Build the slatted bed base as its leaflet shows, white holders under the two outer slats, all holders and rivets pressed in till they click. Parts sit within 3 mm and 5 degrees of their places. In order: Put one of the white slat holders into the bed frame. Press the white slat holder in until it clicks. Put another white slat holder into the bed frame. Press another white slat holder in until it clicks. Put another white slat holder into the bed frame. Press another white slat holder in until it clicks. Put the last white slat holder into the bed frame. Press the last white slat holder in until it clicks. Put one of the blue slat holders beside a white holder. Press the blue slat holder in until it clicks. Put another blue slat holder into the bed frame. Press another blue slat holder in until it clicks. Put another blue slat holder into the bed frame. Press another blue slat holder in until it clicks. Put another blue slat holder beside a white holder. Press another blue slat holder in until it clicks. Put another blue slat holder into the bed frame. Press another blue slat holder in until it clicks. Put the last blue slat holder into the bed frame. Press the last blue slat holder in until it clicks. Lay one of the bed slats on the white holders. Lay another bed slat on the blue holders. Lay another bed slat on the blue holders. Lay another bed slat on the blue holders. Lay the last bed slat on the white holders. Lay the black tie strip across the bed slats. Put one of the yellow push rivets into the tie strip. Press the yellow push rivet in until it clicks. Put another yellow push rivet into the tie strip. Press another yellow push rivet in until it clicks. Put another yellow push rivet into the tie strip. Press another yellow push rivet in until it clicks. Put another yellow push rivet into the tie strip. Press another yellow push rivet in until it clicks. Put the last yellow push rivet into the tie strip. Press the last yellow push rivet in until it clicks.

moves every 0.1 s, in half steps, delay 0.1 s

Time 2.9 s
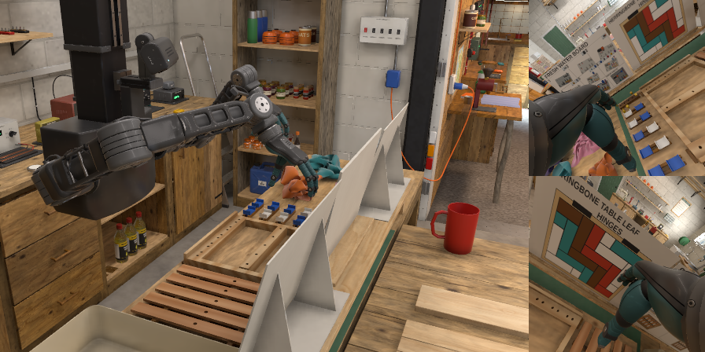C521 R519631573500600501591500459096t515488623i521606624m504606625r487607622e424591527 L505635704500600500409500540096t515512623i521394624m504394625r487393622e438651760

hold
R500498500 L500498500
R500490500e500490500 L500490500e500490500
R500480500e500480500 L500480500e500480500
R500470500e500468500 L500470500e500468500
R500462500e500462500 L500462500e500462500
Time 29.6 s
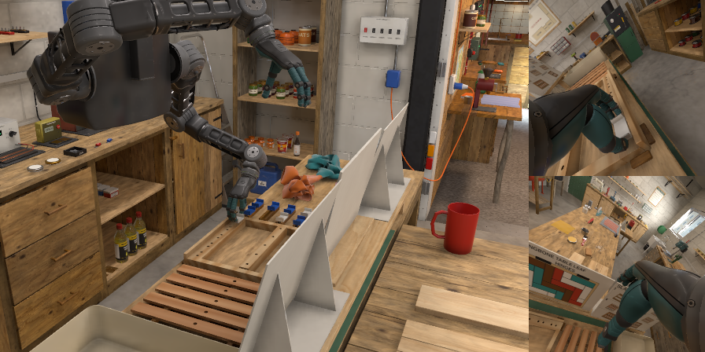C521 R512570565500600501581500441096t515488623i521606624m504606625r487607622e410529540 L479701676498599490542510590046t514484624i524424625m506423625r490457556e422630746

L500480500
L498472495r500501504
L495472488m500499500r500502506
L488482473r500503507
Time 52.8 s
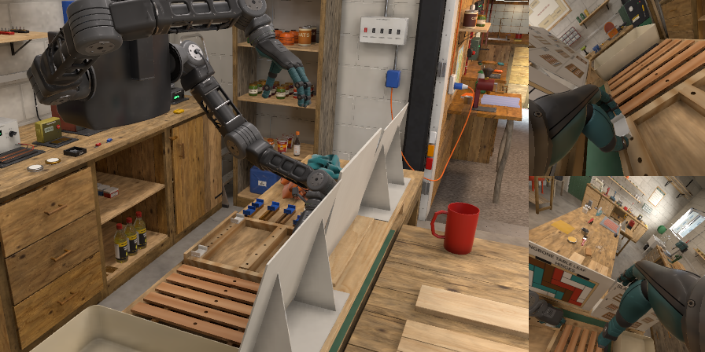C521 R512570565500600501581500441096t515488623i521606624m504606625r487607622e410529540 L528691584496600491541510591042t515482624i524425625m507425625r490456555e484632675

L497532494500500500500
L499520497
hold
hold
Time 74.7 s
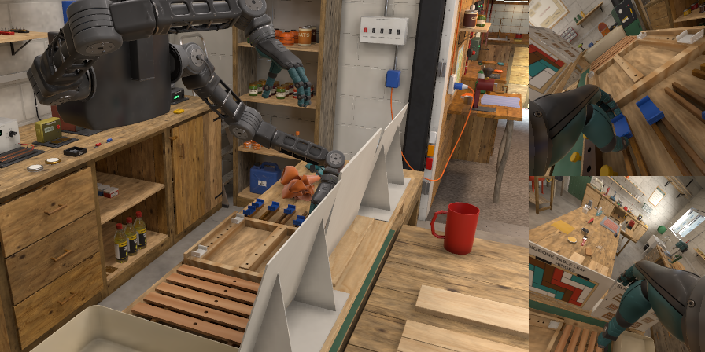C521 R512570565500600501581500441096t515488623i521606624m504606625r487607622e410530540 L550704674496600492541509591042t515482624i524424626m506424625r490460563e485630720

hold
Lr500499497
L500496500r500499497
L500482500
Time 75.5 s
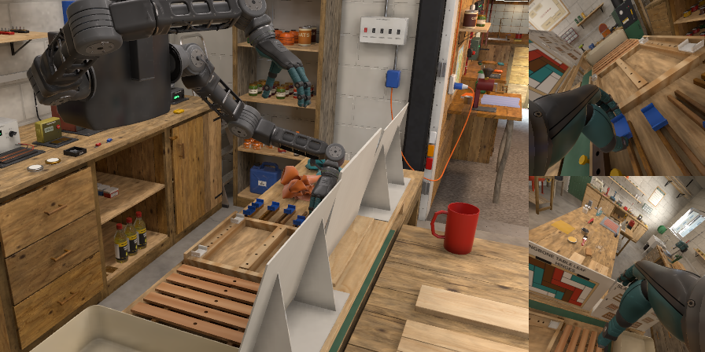C521 R512570565500600501581500441096t515488623i521606624m504606625r487607622e410530540 L550696674496600492541509591042t515482624i524425625m507425625r490458557e483629723

L498458474r500499499e504492509
L498474458
L499486440
L497496418
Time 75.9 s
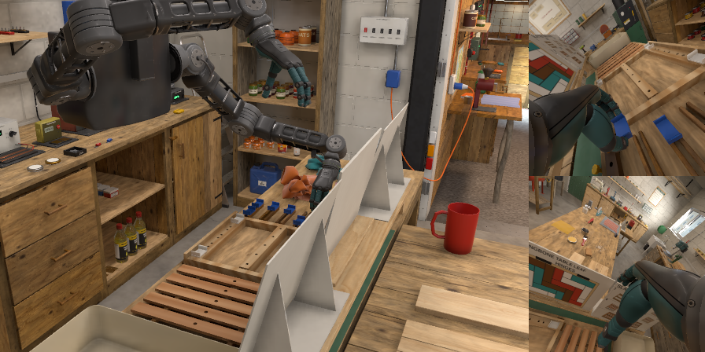C521 R512570565500600501581500441096t515488623i521606624m504606625r487607622e410530540 L550689668496600492541509591042t515482624i524425625m507425625r490457555e484628725

L496500404
L497500398
L498498396498502499500
L498498405
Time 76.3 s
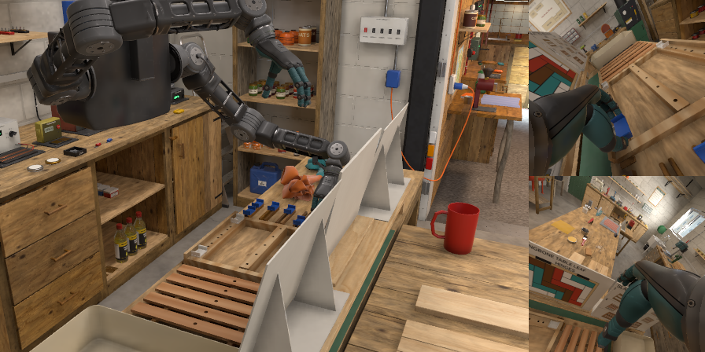C521 R512570565500600501581500441096t515488623i521606624m504606625r487607622e410530540 L549688648496600492541509591042t515482624i524425625m507425625r490457555e486630715

L497502414
L496506432
L498514446
L499526465
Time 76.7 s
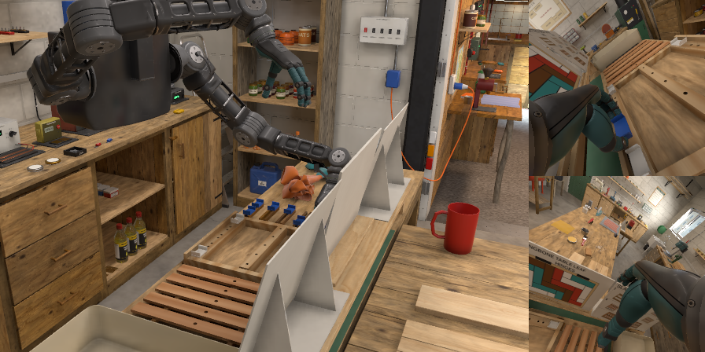C521 R512570565500600501581500441096t515488623i521606624m504606625r487607622e410530540 L548689632496600492542509590042t515482624i524425625m507425625r490457555e489631703

L499536477
L499534490
L499526497
hold
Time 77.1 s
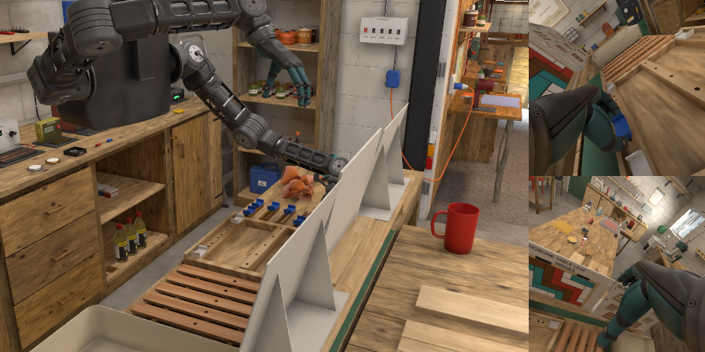C521 R512570565500600501581500441096t515488623i521606624m504606625r487607622e410530540 L548695627496600491542509590042t515482624i524425625m507425625r490457555e490631697

hold
L500500500
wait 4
L501502498500502500500
L501504498
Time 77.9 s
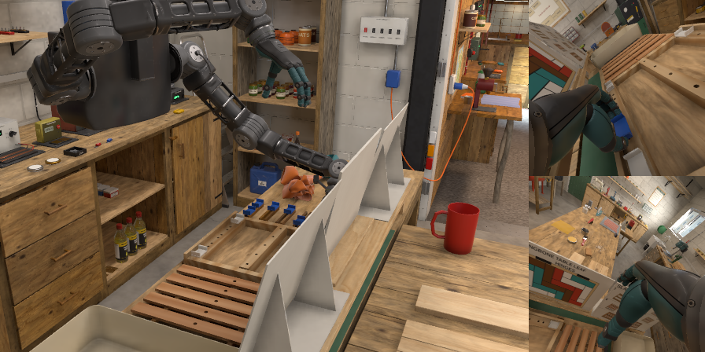C521 R512570565500600501581500441096t515488623i521606624m504606625r487607622e410530540 L548697628496600491542509590042t515482624i524425625m507425625r490457555e490631697

L501506498500502500500
L499508502
L499508502
L500508500
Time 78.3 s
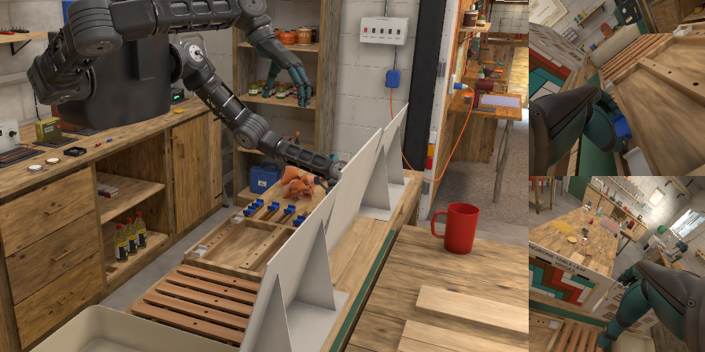C521 R512570565500600501581500441096t515488623i521606624m504606625r487607622e410530540 L549698627496600491543509590042t515482624i524425625m507425625r490457555e490630695

L500508500
L500510500
hold
hold
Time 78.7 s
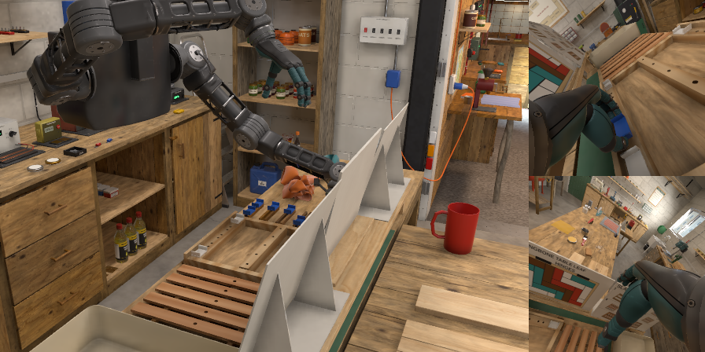C521 R512570565500600501581500441096t515488623i521606624m504606625r487607622e410530540 L548699627496600491543509590042t515482624i524425625m507425625r490457555e490630695

hold
L500504500t501484497i500507499m499507498
L500506500t500495500i500503500m500503500
L500506500t500501500i500499500m500499500
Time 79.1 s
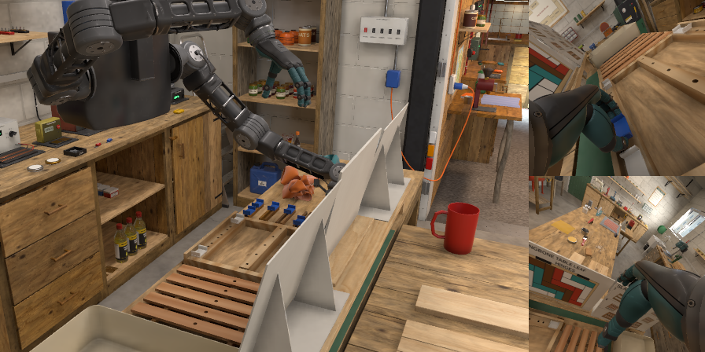C521 R512570565500600501581500441096t515488623i521606624m504606625r487607622e410530540 L548700627496600491543509590042t515482624i524425625m507425625r490457555e490630694

Lt500503500i500497500m500497500
L500492500i500497500m500497500
L500482500t500502500
L497472496t500501500r500501503
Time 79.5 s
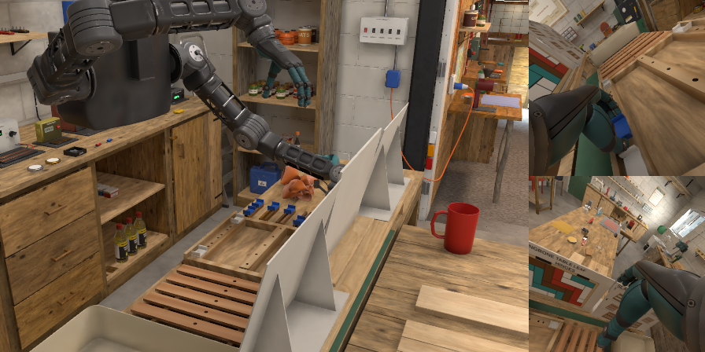C521 R512570565500600501581500441096t515488623i521606624m504606625r487607622e410530540 L548700627496600491543509590048t515485624i524422625m506422625r490457555e490630694

L495472488r500501505
L486484472r500501506
L480498462r500501506
L482512470r500501505
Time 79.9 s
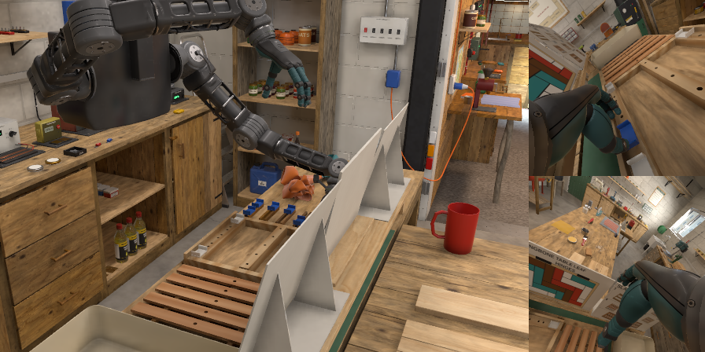C521 R512570565500600501581500441096t515488623i521606624m504606625r487607622e410530540 L547695625496600492543509590049t515486624i524422626m506422625r490458560e490631695

L493522487r500501504
L501526498
L500526500
L500524500
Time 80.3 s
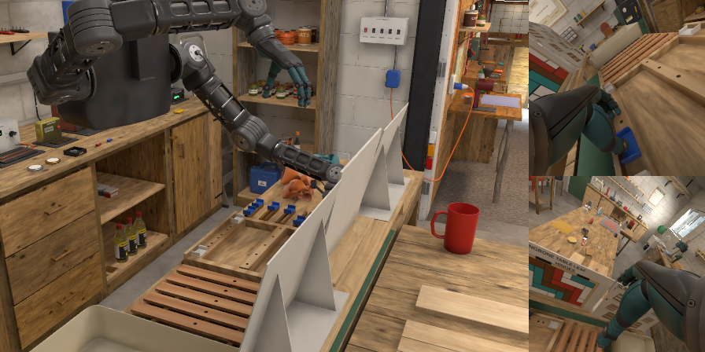C521 R512570565500600501581500441096t515488623i521606624m504606625r487607622e410530540 L545699621496600492543509590049t515486624i524422626m506422625r490460566e489631692

L499524502
L495526502
L492526502
Lt495501501
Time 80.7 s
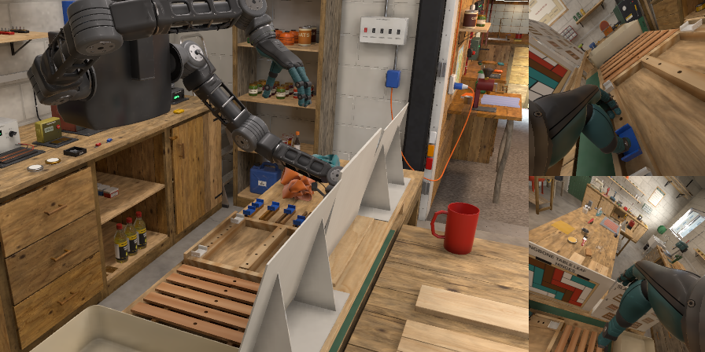C521 R513570565500600501581500441096t515488623i521606624m504606625r487607622e410529540 L546700620497600492543508590049t519485624i524422626m506422625r490460566e489631691

Lt494501501
Lt493501501
Lt492501501
L491524504t491501501
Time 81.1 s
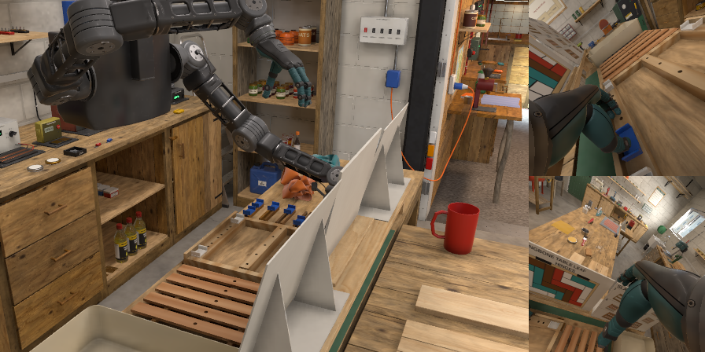C521 R513570565500600501581500441096t515488623i521606624m504606625r487607622e410530540 L546700620497600493543507590048t519485624i524422626m506422625r490460566e489631691

L491516504t490501501
L491504504
L494490503t490502500
L499476502
L503462504t500501499
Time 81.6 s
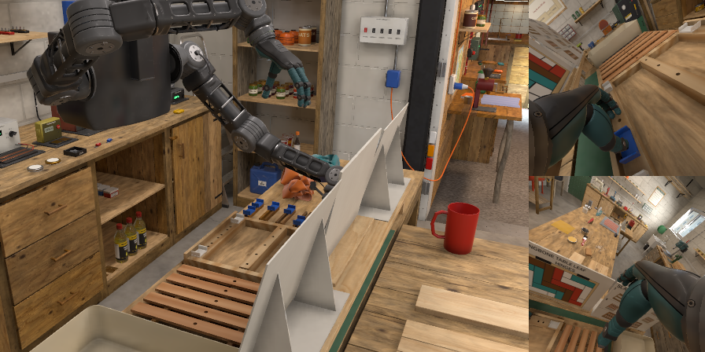C521 R512570565500600501581500441096t515488623i521606624m504606625r487607622e410530540 L545700621497600493543508590049t511485625i524422626m506422625r490460566e489632692

L498462512t505503500i500496500m500496500
L493470526499500502500t506503500
L493480542t504502500
L489490565
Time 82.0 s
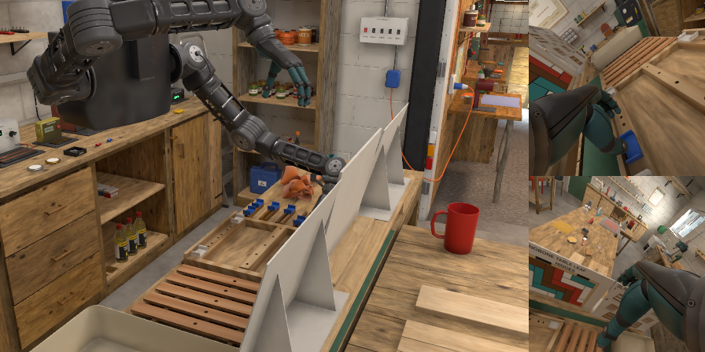C521 R512570565500600501581500441096t515488623i521606624m504606625r487607622e410530540 L545693623496600492543509590054t513488625i524419626m507419625r490460566e488632697

L487498586500498500500
L482502602
L482500611
L481500613499498502500
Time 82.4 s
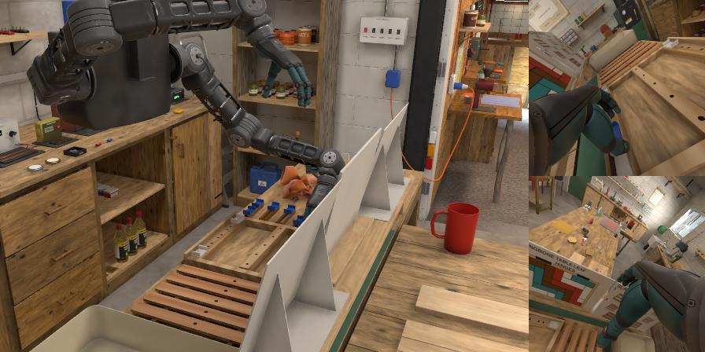C521 R512570565500600501581500441096t515488623i521606624m504606625r487607622e410530540 L542691640496600492542509590056t515489625i524418626m507418625r490460566e483633712

L481500613
L480502610
L483500605502498501500
L485502590
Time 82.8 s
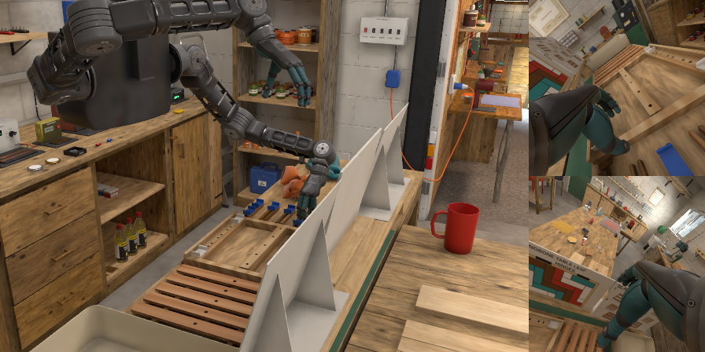C521 R512570565500600501581500441096t515488623i521606624m504606625r487607622e410530540 L538691663496600491541510591056t515489625i524418626m507418625r490460566e476631729

L487508573
L493520551500500500500
L495530534
L498532517
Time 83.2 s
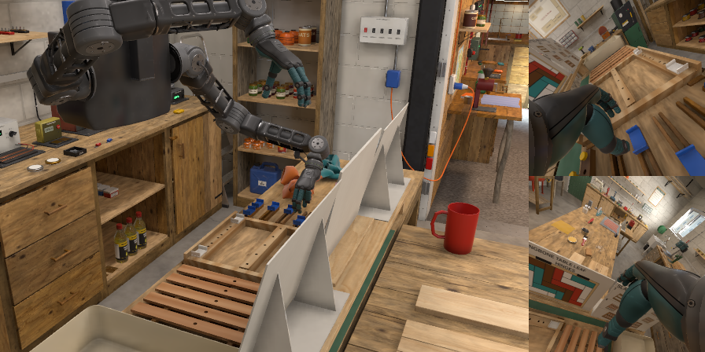C521 R512570565500600501581500441096t515488623i521606624m504606625r487607622e410530540 L536693679496600492540509591056t515489625i524418626m507418625r490460566e471629737

L498528508
L499516502
hold
hold
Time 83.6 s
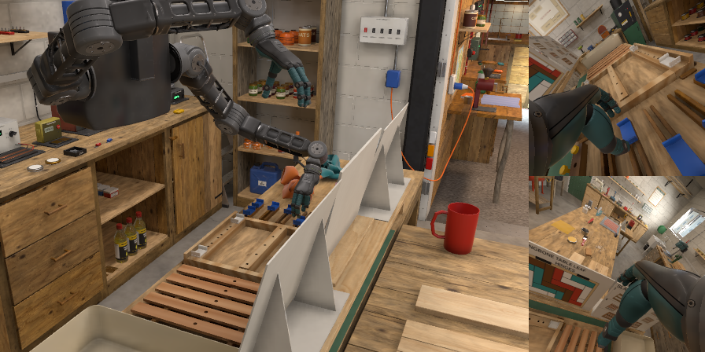C521 R512570565500600501581500441096t515488623i521606624m504606625r487607622e410530540 L535698681496600491540509591056t515489625i524418626m507418625r490460566e471630737

hold
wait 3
L498514499500498500500
L498528499
L496532498
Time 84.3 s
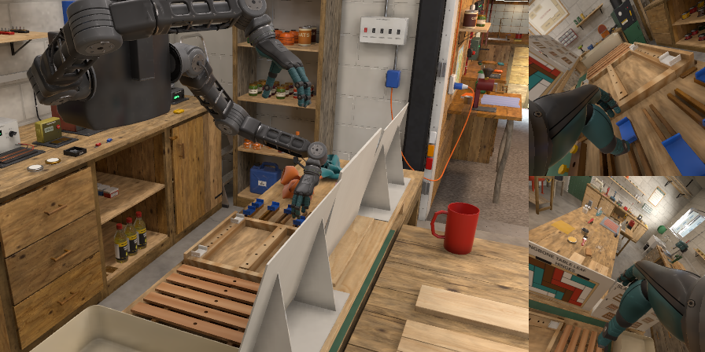C521 R512570565500600501581500441096t515488623i521606624m504606625r487607622e410530540 L535700681496600492540509591056t515489625i524418626m507418625r490460566e470630736

L500524500
L500512500
L500504500
hold
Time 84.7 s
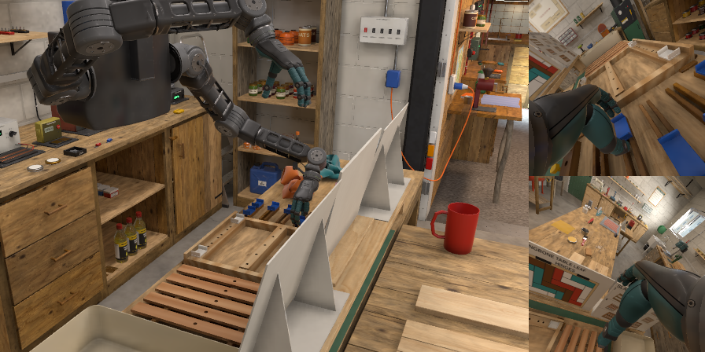C521 R512570565500600501581500441096t515488623i521606624m504606625r487607622e410530540 L535704681496600491539509591056t515489625i524418626m507418625r490460566e471631734

Lt500495500i500505500m500505500
hold
Lt500495500i500505500m500505500
Lt500496500i500505500m500505500
Lt500496500i500505500m500505500
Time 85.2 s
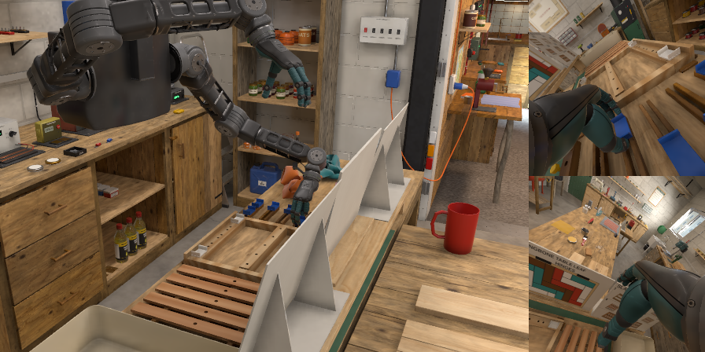C521 R512570565500600501581500441096t515488623i521606624m504606625r487607622e410530540 L535704681496600491539509591047t515484625i524423626m506422625r490460566e471631734

Lt500501500i500502500m500501500
Lt501492499i499503499m500503499
Lt501484497i499506499m500506498r500500497
Lt502477495i499509498m499509497
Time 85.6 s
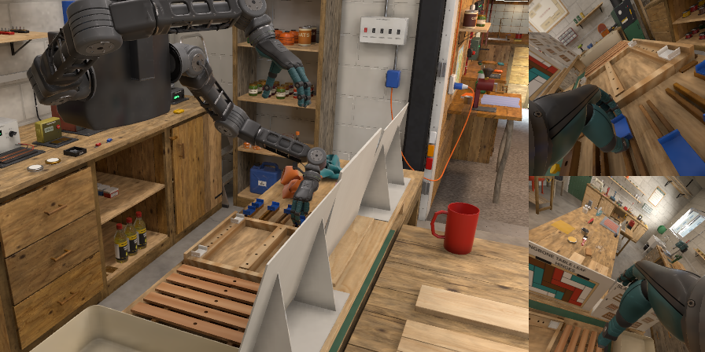C521 R512570565500600501581500441096t515488623i521606624m504606625r487607622e410530540 L535704681496600492539509591044t515484625i524425625m507425625r490460566e471631734

Lt502479496r500500497
Lt501479496i499511498m499511497r500500497
hold
Lr500500497
L500498500
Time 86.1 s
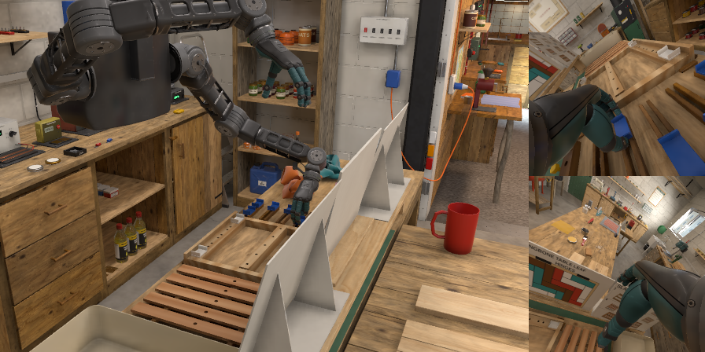C521 R512570565500600501581500441096t515488623i521606624m504606625r487607622e410530540 L535704681496600492539509591042t515482624i524425625m506425625r490460561e471631734

L500482500r500499497
L500464500
L502448501
L502440496r500499498
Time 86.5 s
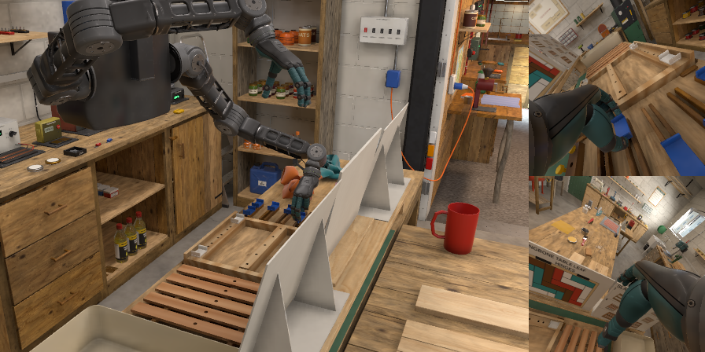C521 R512570565500600501581500441096t515488623i521606624m504606625r487607622e410530540 L535699681496600492539509591042t515482624i524426625m506425625r490459558e470630736

L503446486
L503460474
L504476456
L506486439
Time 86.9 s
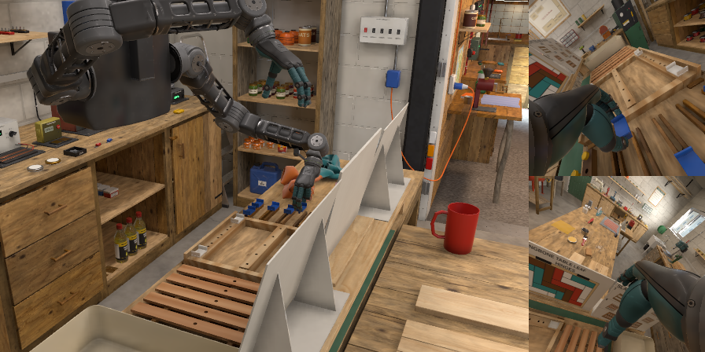C521 R512570565500600501581500441096t515488623i521606624m504606625r487607622e410530540 L535689677496600492540509591042t515482624i524426625m506425625r490458556e470628739

L508494420
L510498407
L509500397
L511500394
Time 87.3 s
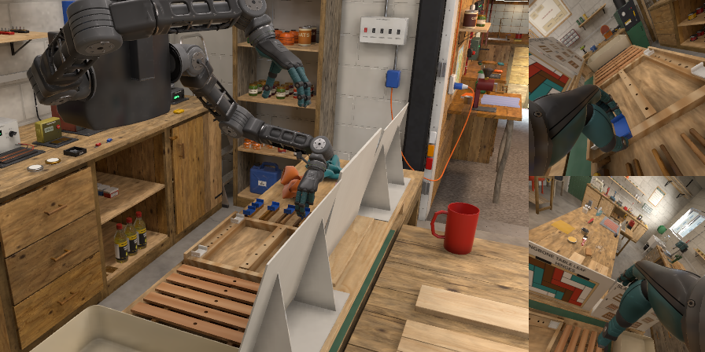C521 R512570565500600501581500441096t515488623i521606624m504606625r487607622e410530540 L537688661496600492539509591042t515482624i524426625m506425625r490458556e475631731

L511500394498500499500
L511500394
L508500395
L510498396
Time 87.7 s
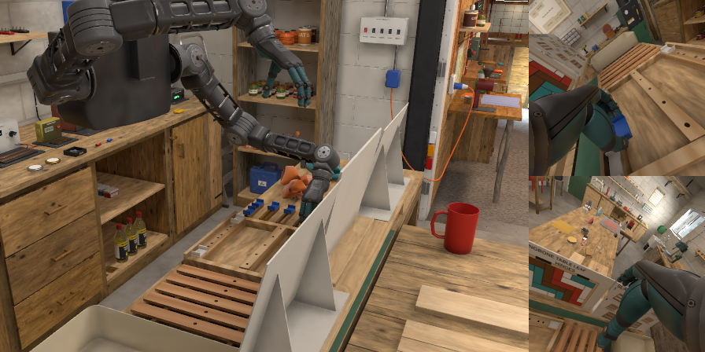C521 R512570565500600501581500441096t515488623i521606624m504606625r487607622e410530540 L539688638496600491540510591042t515482624i524426625m506425625r490458556e481634716

L509498405
L508500415
L505508432
L505516446
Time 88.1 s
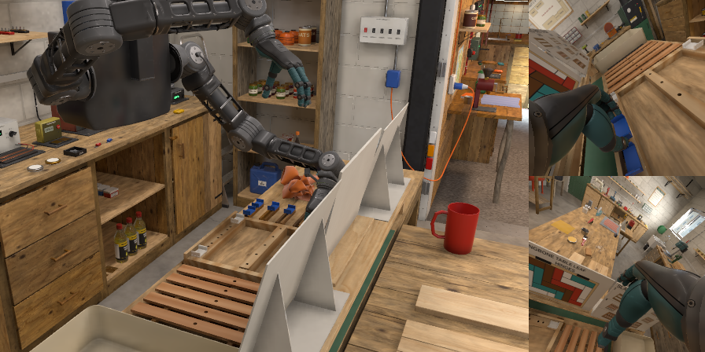C521 R512570565500600501581500441096t515488623i521606624m504606625r487607622e410530540 L541688619496600491539510591042t515482624i524426625m506425625r490458556e486634701

L503526465
L503534479
L500534491
L500526496
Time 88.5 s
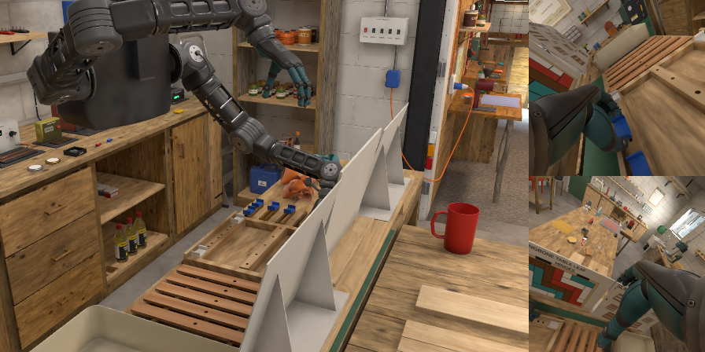C521 R512570565500600501581500441096t515488623i521606624m504606625r487607622e410530540 L541694613496600491539510591042t515482624i524426625m506425625r490458556e487633692

L500514500
hold
hold
Lt500479495r500499500
hold
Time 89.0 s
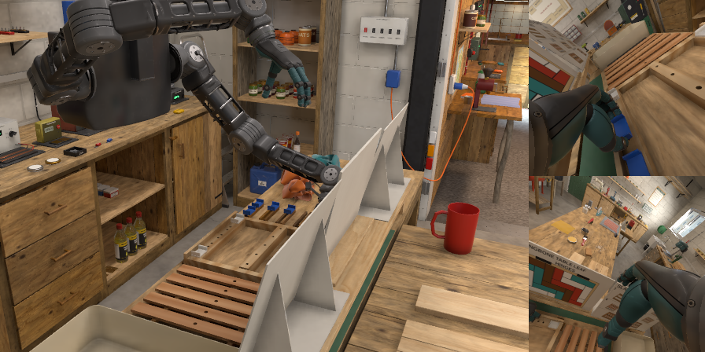C521 R512570565500600501581500441096t515488623i521606624m504606625r487607622e410530540 L541697612496600491539510591042t515482624i524426625m506425625r490458556e487633690

hold
hold
L500500500500504500500
L501502498500506500500
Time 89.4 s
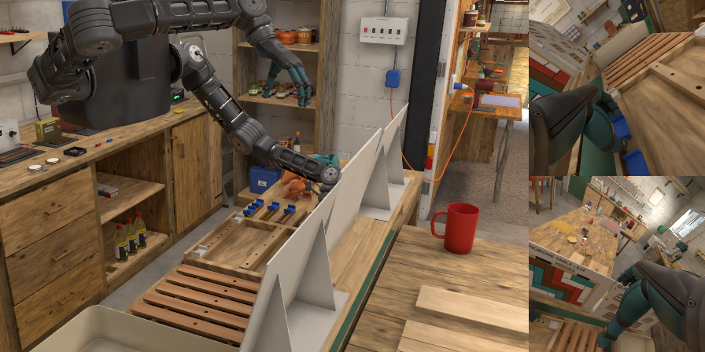C521 R512570565500600501581500441096t515488623i521606624m504606625r487607622e410530540 L541697612496600491540510591042t513482624i524426625m506425625r490457556e487633690

L499504497
L498506499
L500508500
L502508501
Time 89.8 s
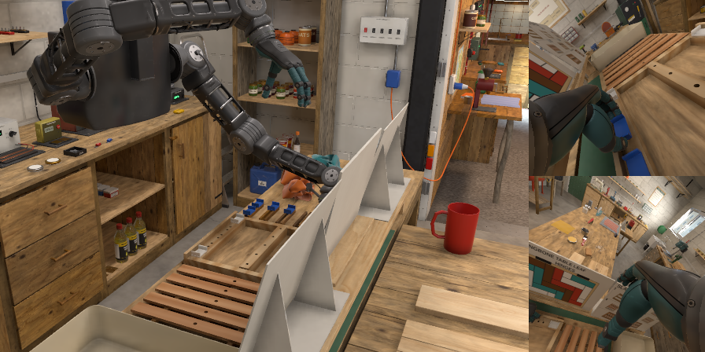C521 R512570565500600501581500441096t515488623i521606624m504606625r487607622e410530540 L541698612496600491542510590042t513482624i524426625m506425625r490457556e488632689

L501508498
L500510500
hold
hold
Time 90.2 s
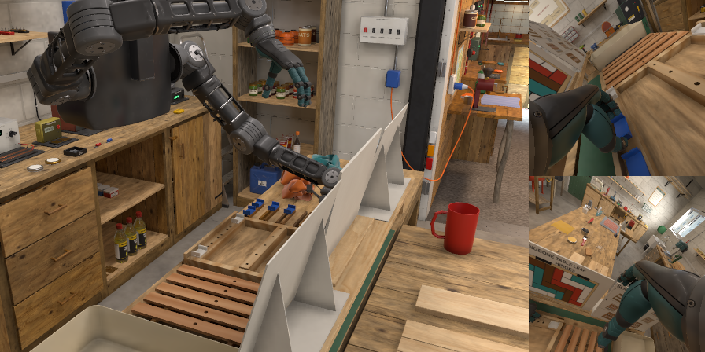C521 R512570565500600501581500441096t515488623i521606624m504606625r487607622e410530540 L542699612496600491542510590042t514482624i524426625m506425625r490457556e488632688

hold
hold
L500504500t501484497i499508498m500508498
L500506500t500495500i500503500m500503500
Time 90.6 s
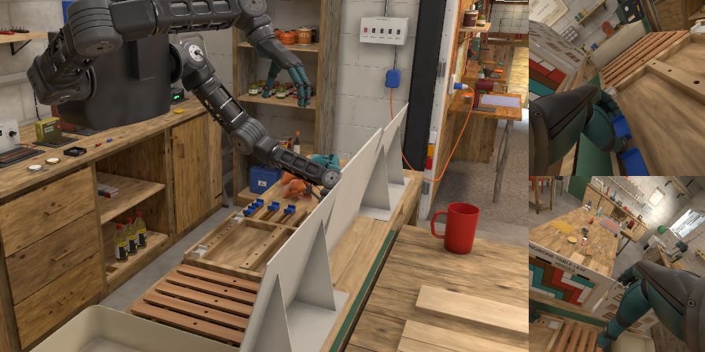C521 R512570565500600501581500441096t515488623i521606624m504606625r487607622e410530540 L542700612496600491542510590042t514482624i524426625m506425625r490457556e488632688

L500506500t500501500i500499500m500499500
L500502500t500503500i500497500m500497500
L500492500i500497500m500497500
L499480497
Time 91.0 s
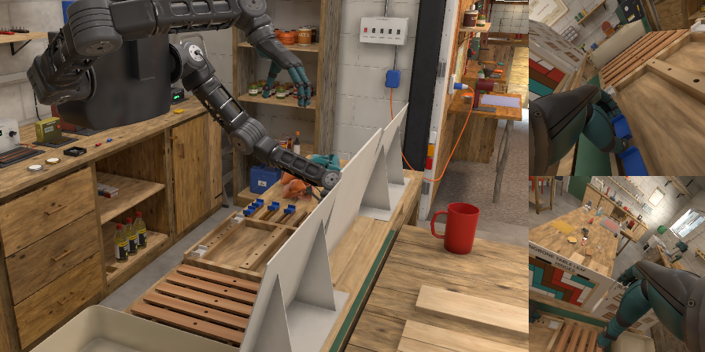C521 R512570565500600501581500441096t515488623i521606624m504606625r487607622e410530540 L542700612496600491542510590047t514485624i524423625m506423625r490457556e488632688

L498472495i500498500r500501502
L495472488t501500500m500499500r500501505
L488484475r500501505
L482498463r500501505
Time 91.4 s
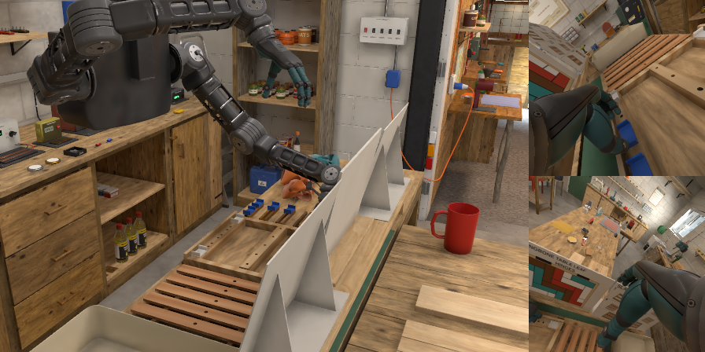C521 R512570565500600501581500441096t515488623i521606624m504606625r487607622e410530540 L541695610496600491542510590049t514486624i524421625m506421625r490458559e488632689

L487514470r500501505
L493522487r500501504
L499526502r500501503
L499526502
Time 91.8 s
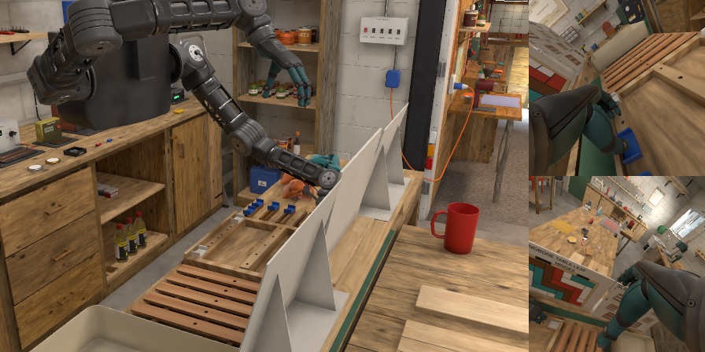C521 R512570565500600501581500441096t515488623i521606624m504606625r487607622e410530540 L539698606496600491542510590050t515486624i524421625m506421625r490459565e487632685

L500524500
L500522500
L495526502
L492526502t496500501
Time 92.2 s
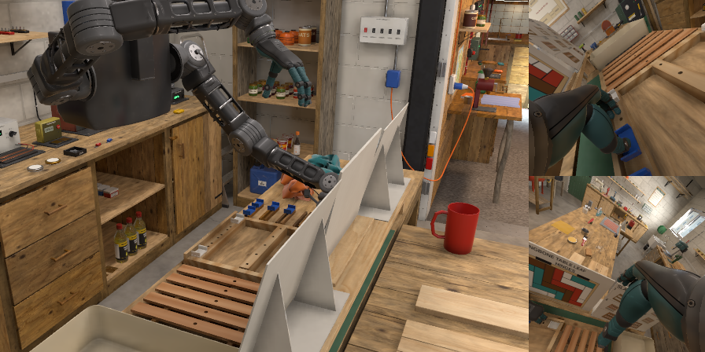C521 R513570565500600501581500441096t515488623i521606624m504606625r487607622e410529540 L539700606497600492541509591050t518486624i524421625m506421625r490460566e487632684

Lt495499501
Lt494499501
Lt493499501
Lt492498501
